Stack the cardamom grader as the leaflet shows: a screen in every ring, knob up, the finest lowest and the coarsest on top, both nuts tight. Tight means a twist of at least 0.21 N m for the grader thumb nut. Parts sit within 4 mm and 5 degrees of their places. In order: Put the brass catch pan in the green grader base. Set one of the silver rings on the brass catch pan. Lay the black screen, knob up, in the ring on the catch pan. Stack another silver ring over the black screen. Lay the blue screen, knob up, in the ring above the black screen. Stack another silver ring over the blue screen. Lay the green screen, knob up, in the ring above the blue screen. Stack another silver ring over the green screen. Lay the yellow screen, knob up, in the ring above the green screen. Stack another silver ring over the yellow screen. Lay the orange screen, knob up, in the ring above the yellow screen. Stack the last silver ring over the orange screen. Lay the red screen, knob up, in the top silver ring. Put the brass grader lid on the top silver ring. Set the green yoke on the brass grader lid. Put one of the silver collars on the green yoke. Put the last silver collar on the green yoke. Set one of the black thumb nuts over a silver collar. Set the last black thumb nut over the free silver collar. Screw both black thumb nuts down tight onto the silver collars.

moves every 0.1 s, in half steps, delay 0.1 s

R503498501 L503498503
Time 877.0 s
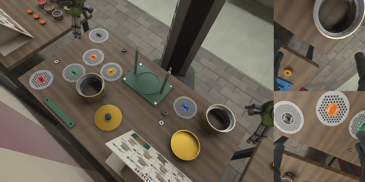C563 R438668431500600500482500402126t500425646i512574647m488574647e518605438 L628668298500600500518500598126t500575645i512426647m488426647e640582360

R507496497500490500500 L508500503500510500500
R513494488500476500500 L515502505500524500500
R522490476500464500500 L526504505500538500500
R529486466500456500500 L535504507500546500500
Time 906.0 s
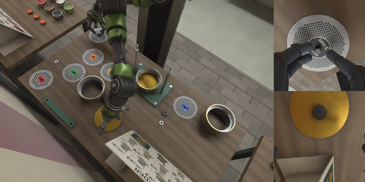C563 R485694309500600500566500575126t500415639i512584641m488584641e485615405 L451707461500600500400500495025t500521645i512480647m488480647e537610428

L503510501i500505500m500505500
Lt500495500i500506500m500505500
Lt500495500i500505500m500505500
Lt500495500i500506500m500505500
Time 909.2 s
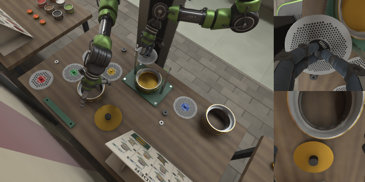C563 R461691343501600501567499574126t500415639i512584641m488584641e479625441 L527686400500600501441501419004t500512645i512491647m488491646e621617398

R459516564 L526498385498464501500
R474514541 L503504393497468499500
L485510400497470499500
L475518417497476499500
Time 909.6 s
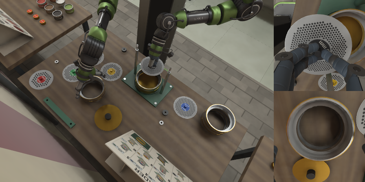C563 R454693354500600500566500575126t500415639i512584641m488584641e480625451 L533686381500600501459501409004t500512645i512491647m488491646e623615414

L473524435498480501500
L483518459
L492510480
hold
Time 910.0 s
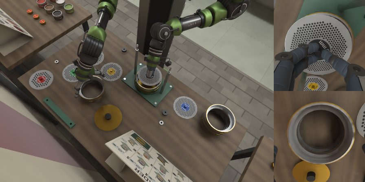C563 R453693354500600500566500575126t500415639i512584641m488584641e480625452 L529689370500600501470501405004t500512645i512491647m488491646e613619418

hold
hold
hold
hold
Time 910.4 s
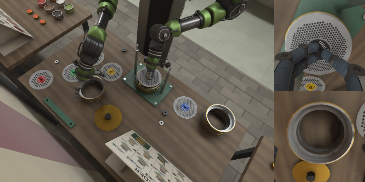C563 R453693355500600500566500575126t500415639i512584641m488584641e480625452 L529689369500600500471500404004t500512645i512491647m488491646e613619418

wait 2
R502510504 L498506501501500497500
R502522504497502499500 L498514501
R502534504 L498524501
R499538503 L498530501
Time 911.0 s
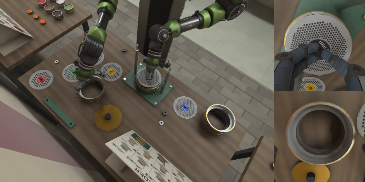C563 R453695355500600500566500575126t500415639i512584641m488584641e480625452 L529690368500600501471501404004t500512645i512491647m488491646e612620418

R501532502500500500500 L500532500
R501524502t500503502i500495503m500494503 L501530502
R501514502t500504503i500494504m500493504 L501526502
R501508502i500494504 L501520502t500497499i500503499
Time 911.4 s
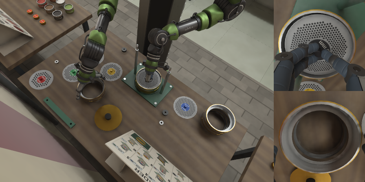C563 R453700355500600500567500575126t500416640i512583641m488583642e480625451 L528696368501600501471501404004t500512645i512491647m488491646e610620418

Rt500504503i500494504m500495503 L501512502t500499500i500501500m500501500
Rt500506503i500492503m500500499 L501506502t500501500i500499500m500499500
Rt500504502i500495502m500497501 Lt500502500i500498500m500498500
Rt500511504i500491503m500492503 Lt500504500i500496500m500496500
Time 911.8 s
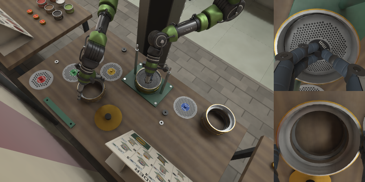C563 R453701355500600500567500575126t500419642i512578645m488578645e480625451 L528698368501600501471501404004t500512646i512490647m488491647e610620417

Rt500518506i500485505m500486505 Lt500505500i500495500m500495500
Rt500520506i500483505m500485505 L501500502t500511500i500489500m500490500
R500498500t500519506 L501496502t500511500i500488500
R500492500 L501490502t500510500i500489499
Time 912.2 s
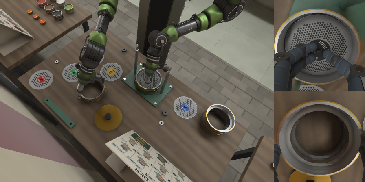C563 R453701355500600500567500575126t500422643i512576645m488576645e480625451 L528698368501600501471501404015t500517645i512485647m488486647e610620417

R500482500 L500480500t500504500i500497500
R501472502 L503470503500498500500t500498500i500502500
R501464502 L518460512500492500500
R505460502 L535456522498484501500t500497500
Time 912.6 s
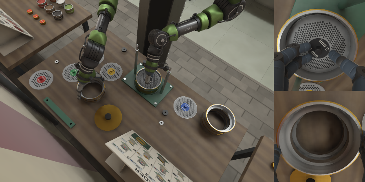C563 R453699355500600500567500575126t500422643i512576645m488576645e480625451 L528696368501600501471501404030t500525645i512477646m488480647e611620418

R520456501500498500500 L558456530496474502500
R539456501500494500500 L573460530494466502500
R563458500500488500500 L586472525494460500500
R584462500500486500500 L591484512494456500500
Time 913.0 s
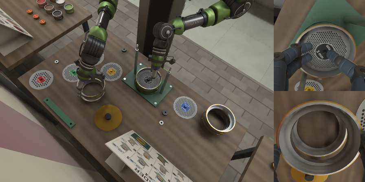C563 R455693355500600500566500575126t500422643i512576645m488576645e480625453 L536689372500600499483499401026t500522645i512479646m488479647e619617419

R601466499500482500500 L593498490496454500500
R615468500500480500500 L591508465497452499500
R623472504500478500500 L583518438499452498500
R630474507499476498500 L577524419499452498500
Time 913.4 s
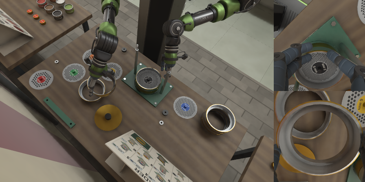C563 R471687354499600500558500581126t500422643i512576645m488576645e479625455 L551688371500600497508497400026t500522645i512479646m488479647e626612425

R636478509499476498500 L569530400500454500500
R639482512499474498500 L565534391502458499500
R639488516501474497500 L562536384502460499500
R635494522502474499500 L561538384502464499500
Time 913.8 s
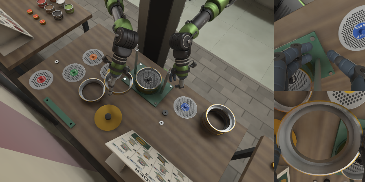C563 R492683356499600499547501588126t500422643i512576645m488576645e477625454 L563692357501600498534498406026t500522645i512479646m488479647e610615439

R630500531502474499500 L557536392500470500500
R621504537501474497500 L553534407500476500500
R609510544501476497500 L554526432500484500500
R593514546501478497500 L552518457500490500500
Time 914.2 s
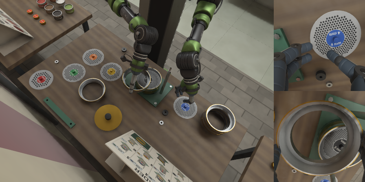C563 R514683360499600500533501594126t500422643i512576645m488576645e476625451 L572698339501600500551499414026t500522645i512479646m488479647e592621433

R572520544499482498500 L538510478
R551522540499486498500 L520504492500498500500
R530518526500490500500
hold
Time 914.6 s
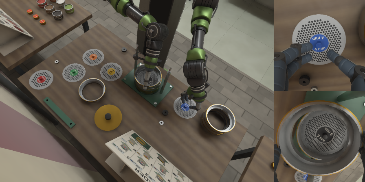C563 R527686367500600499523501597126t500422643i512576645m488576645e476625450 L579701334500600500555500416026t500522645i512479646m488479647e587622429

R505502507
hold
hold
hold
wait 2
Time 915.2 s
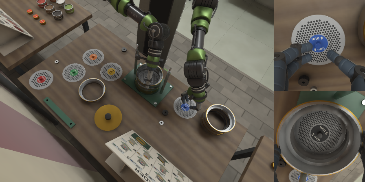C563 R529688369500600500520500598126t500422643i512576645m488576645e475625450 L579701333500600500555500416026t500522645i512479646m488479647e587622429

R498498501
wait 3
R500504504498500496500 L501510502
R500510506 L501522502
R500516506498500496500 L501536502
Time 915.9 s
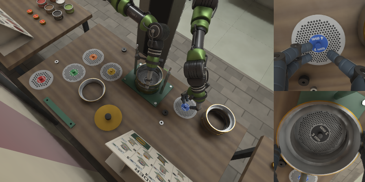C563 R529688369500600500520500598126t500422643i512576645m488576645e475625450 L579701333500600500555500416026t500522645i512479646m488479647e587622429

R500518504 L499540503
R499516503 L501536502
R500514500t500513505i500488504m500489504 L501526502t500497500i500504500m500504500
R500508500t500504502i500496502m500496502 L501516502t500496500i500505500m500505500
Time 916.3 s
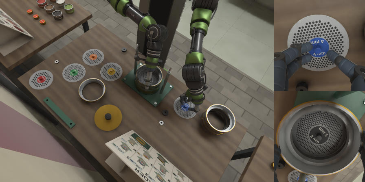C563 R529691369502600499520501598126t500422643i512576645m488576645e475625451 L579707333500600500555500416026t500522645i512479646m488479647e587622428

R501504502t500499500i500501500m500501500 L499508503t500496500m500505500
Rt500498500i500502499m500502500 L499504503t500496500i500505500m500505500
Rt500498499i500503498m500503499 Lt500496500i500505500m500505500
Rt500497498i500504497m500504498 Lt500496500i500505500m500505500
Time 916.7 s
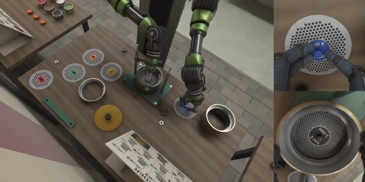C563 R529692369502600499520501598126t500420642i512578645m488577645e475625451 L579710334500600500555500416017t500518645i512484646m488484647e587623427

R499498503t500493495i500509494m500507495 Lt500496500i500505500m500505500
R500494500t500495497i500506496m500505496 Lt500496500i500505500m500505500
R500488500t500498499i500502499 Lt500498500i500505500m500505500
R500480500 L500496500t500501500i500505500m500506500
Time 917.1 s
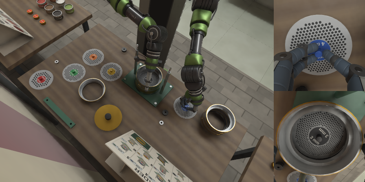C563 R529692369502600499520501598126t500413639i512585640m488583641e475625451 L579710334500600500555500416006t500513645i512490647m488490647e587623427

R498472501t500502501 L501490502t500498499i500501499m500502499
R489464494502504499500 L500482500t500496499i500501499
R476460484504510498500 L497472503t500494499i500502499m500502499
R456462471504516498500m500499501 L486466508499496498500t500495499i500502499m500502499
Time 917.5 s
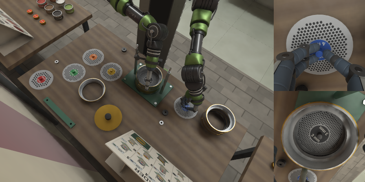C563 R528688369502600499521500598126t500415640i512584641m488584640e474625451 L579708333500600500555500416005t500514645i512492647m488492647e587623427

R438470459504520500500 L476458514497494499500i500503499m500503499
R417480450504522500500 L468450533
R402490445503524501500 L467442552
R387500451501526502500 L470436573500500500500
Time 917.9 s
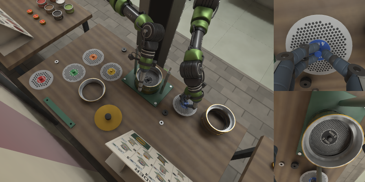C563 R519683363503600502530498595126t500415640i512584641m488584641e476625451 L576702335501600499557499418004t500512646i512491647m488491647e589622430

R375510458501526502500 L474432589500504500500
R367518470499526503500 L475430601503506501500
R362526479499526503500 L472430606503510501500
R359534489497526503500 L464434608503512501500
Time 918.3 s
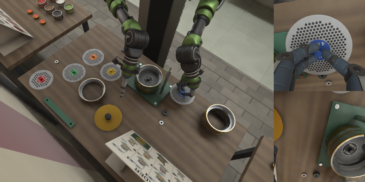C563 R500684355503600503544496590126t500415640i512584641m488584641e478625451 L571692348501600499556499417004t500512646i512492647m488491647e599617439

R360538495497524503500 L455440605503514501500
R363542502497522503500 L443450597503514501500
R369546506497522503500 L429462585503516501500
R380546508497520503500 L414474565503516501500
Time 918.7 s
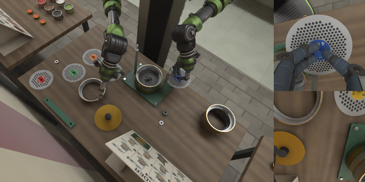C563 R477690353503600501556498583126t500415640i512584641m488584641e479625452 L564682366501600500550499413004t500512646i512492647m488491647e618612438

R392544510498518505500 L401484547503516501500
R409538509500514504500 L391492525503516501500
R427532511499510503500 L389500509500516500500
R452522509499506503500 L394508490500516500500
